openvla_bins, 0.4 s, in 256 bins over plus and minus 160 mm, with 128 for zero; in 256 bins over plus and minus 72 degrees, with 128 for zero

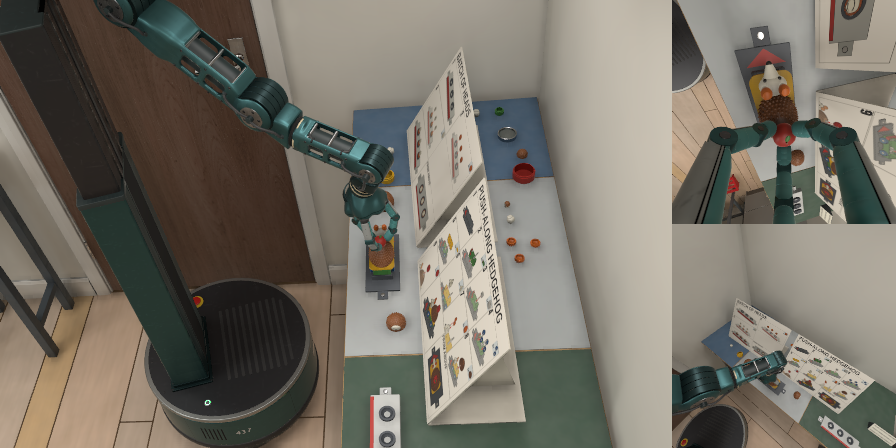R 97 35 1753, 30 75 59, 70 24 -67, 22, tips 0 -19 152, 17 10 151, -17 10 151. Base. Camera 1417, -12 -67 -73

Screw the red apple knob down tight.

129 128 128 137 180 185 11 128 128 128 128 128 128 128 128 128 128 128 128
